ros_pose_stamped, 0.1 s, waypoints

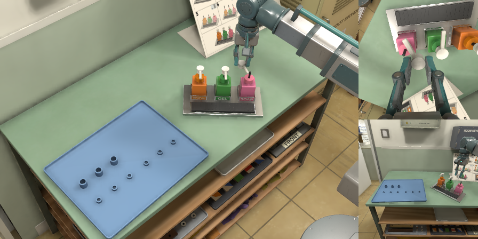R 625 101 184, 0 0 -100, 75 67 0, 24. Base. Camera -8 992 1184, 46 -44 -77, -68 -73 1
pose: {position: {x: 0.6250, y: 0.1007, z: 0.1845}, orientation: {x: 0.409, y: 0.913, z: 0.001, w: 0.002}}
gripper: {position: 0.0241}
base: {forward: 0.0000, left: 0.0000, turn_left: 0.000}

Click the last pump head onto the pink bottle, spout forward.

pose: {position: {x: 0.6135, y: 0.0840, z: 0.1795}, orientation: {x: 0.506, y: 0.863, z: 0.001, w: 0.002}}
gripper: {position: 0.0165}
base: {forward: -0.0002, left: -0.0003, turn_left: 0.000}
